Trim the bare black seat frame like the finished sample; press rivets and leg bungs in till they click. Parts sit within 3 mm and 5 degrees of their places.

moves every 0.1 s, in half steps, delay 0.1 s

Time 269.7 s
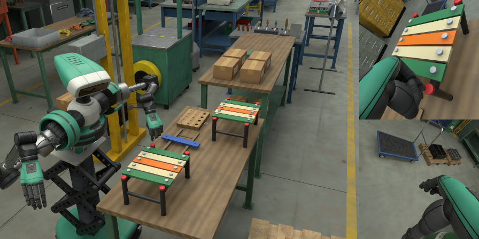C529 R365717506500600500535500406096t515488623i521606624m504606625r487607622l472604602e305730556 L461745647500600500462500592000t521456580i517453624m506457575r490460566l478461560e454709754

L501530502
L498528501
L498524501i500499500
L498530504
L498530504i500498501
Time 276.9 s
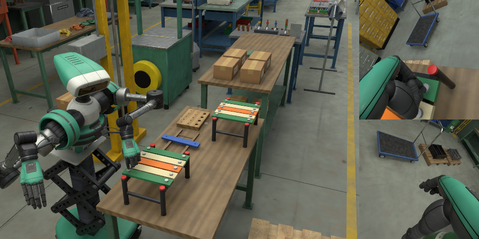C529 R364717507500600500535500406096t515488623i521606624m504606625r487607622l472604602e305730556 L436748588500600498468502595000t521457581i518458622m506457575r490460566l478461560e464707690

Li499494502
L498530504i499493502
L499532506
Li498491503
Li498490503
hold
Li498489503
L499530503i498489504
L499512503i498488504
L497496499
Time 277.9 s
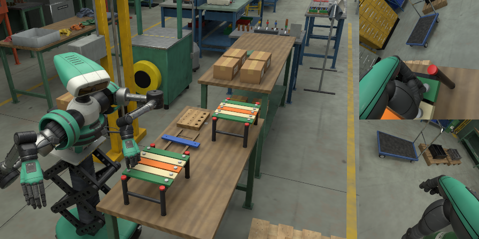C529 R364717507500600500535500406096t515488623i521606624m504606625r487607622l472604602e305730556 L436747589500600499468501595000t521457580i518455623m506457575r490460566l478461560e464707690

L488490472503506501500i497486504
L480488446502510499500i498488503
L478500450499510498500i500502500e482492456
L483514465499506498500i501508498
L494524485
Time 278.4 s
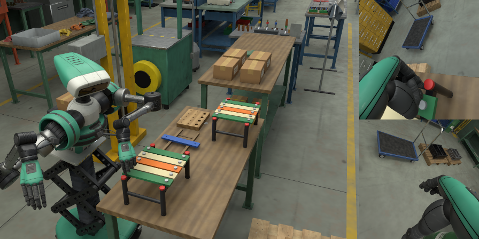C529 R364717506500600500535500406096t515488623i521606624m504606625r487607622l472604602e305730556 L432747579500600500474500597000t521456580i516447626m506457575r490460566l478461560e460706680

L499526498i501505499
L499528506
L499536506501502502500i500502499
L499536506
Li500502499
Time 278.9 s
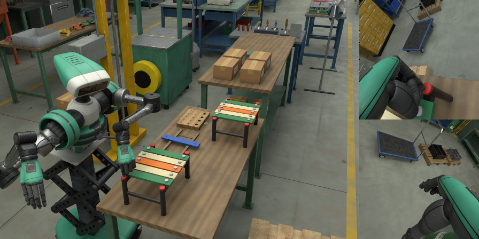C529 R364717507500600500535500406096t515488623i521606624m504606625r487607622l472604602e305730556 L432749577500600497475503597000t521456580i517451625m506457575r490460566l478461560e460707681

Li500499500
hold
L497530509i500498501
L497508509i500502500
L499480513i500499501
L507454534504502499500i501504499
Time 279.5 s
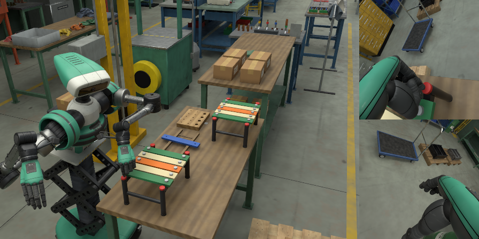C529 R364717506500600500535500406096t515488623i521606624m504606625r487607622l472604602e305730556 L431749579500600499475501597000t521456580i517450625m506457575r490460566l478461560e461707681

L514436563502506499500
L517446588500508500500i500501500e526478580
L520460600500510500500
L523468603501510502500
L523472603501510502500
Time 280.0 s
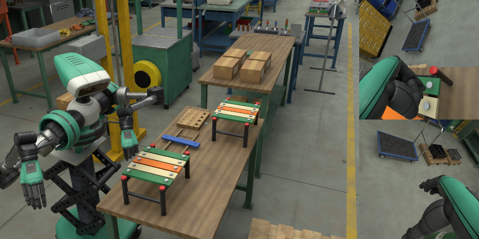C529 R364717506500600500535500406096t515488623i521606624m504606625r487607622l472604602e305730556 L436736598500600499481501598000t521456580i518454624m506457575r490460566l478461560e466703702

L521472605503510501500
L522470606503512501500e496498607
L522470606503512501500
L521470605502510499500
L521470605500510500500
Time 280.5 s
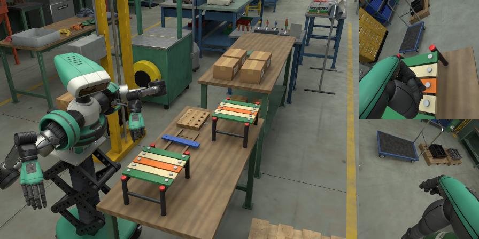C529 R364717506500600500535500406096t515488623i521606624m504606625r487607622l472604602e305730556 L442728626500600499491501600000t521456580i518454624m506457575r490460566l478461560e465704731

L521470602501510502500
L519474591503510501500
L514480573503508501500
L508490543
L503496515
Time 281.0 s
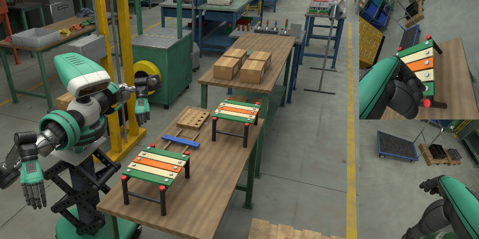C529 R364717506500600500535500406096t515488623i521606624m504606625r487607622l472604602e305730556 L446721649500600499499501600000t521456580i518454624m506457575r490460566l478461560e456706751

hold
hold
Lt500499502i499495501
Lt499501517i498481504m500499511r500501505l500501501
Lt497519538i499464505m498486534r499499525l501503514
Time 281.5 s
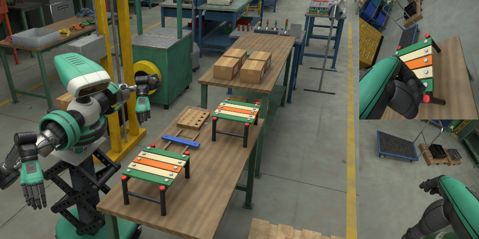C529 R365717506500600500535500406096t515488623i521606624m504606625r487607622l472604602e305730556 L447721650500600500499500600000t521456581i517452624m506457575r490460567l478461560e456706751

Lt495542541i500453501m498456547r498472550l499490538
Lt495552525i503460497m498442537r498446548l495457546
Lt498537507i505471495m500456516r498437528l494435527
Lt499520498m500475502r499462507l496449506
Lm500490500r500483499l499472493
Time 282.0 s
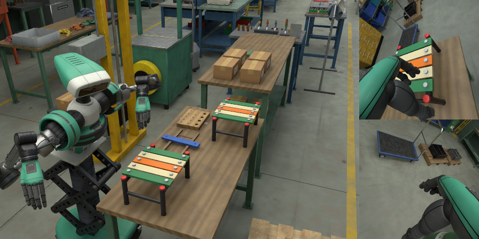C529 R365717506500600500535500406096t515488623i521606624m504606625r487607622l472604602e305730556 L447721650500600500499500600091t515507624i520400626m504401625r487405623l473412608e456706751

Lr500493499l500491496
hold
Lt500501500l500498499
hold
hold
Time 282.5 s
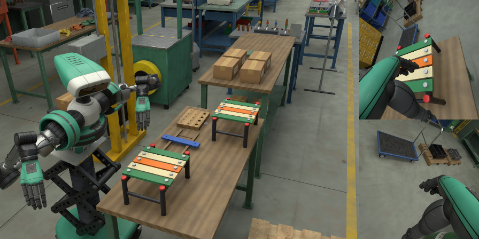C529 R365717506500600500535500406096t515488623i521606624m504606625r487607622l472604602e305730556 L447721650500600500499500600096t515512623i521394624m504394626r487394622l472396602e456706751

hold
hold
hold
hold
hold
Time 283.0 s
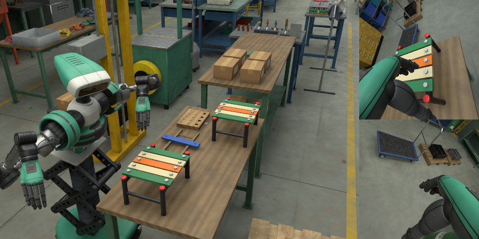C529 R365717506500600500535500406096t515488623i521606624m504606625r487607622l472604602e305730556 L447721650500600500499500600096t515512623i521394624m504394626r487394622l472395602e456706751

hold
hold
hold
hold
hold
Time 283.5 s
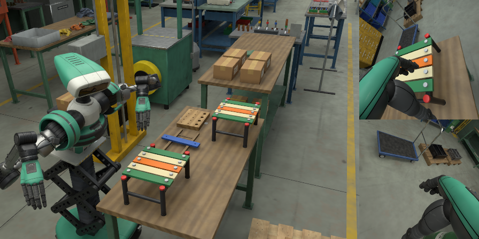C529 R365717506500600500535500406096t515488623i521606624m504606625r487607622l472604602e305730556 L447721650500600500499500600096t515512623i521394624m504394626r487394622l472395602e456706751

done
